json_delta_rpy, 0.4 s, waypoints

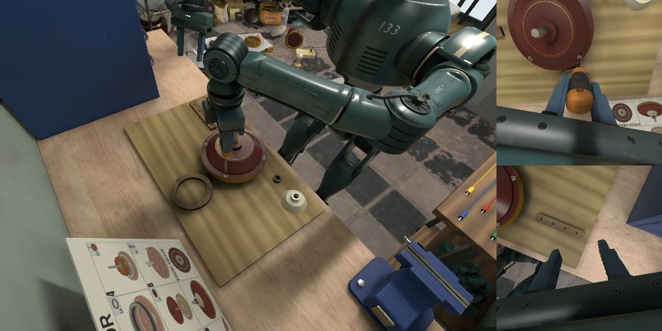R 447 -333 193, 28 20 -94, 57 -82 0, 54. L 543 27 208, 0 -1 -100, 31 95 -1, 30. Base. Camera 750 355 667, -38 -43 -82, -82 57 8

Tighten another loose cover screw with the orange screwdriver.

{"right": {"position": {"x": 0.1, "y": 0.0, "z": -0.1}}, "left": {"position": {"x": 0.5, "y": -0.2, "z": 5.8}, "rotation": {"roll": 0.4, "pitch": -0.9, "yaw": -2.2}, "grip": 0.17}, "base": {"forward": 0.1, "left": -0.1, "turn_left": 0.0}}
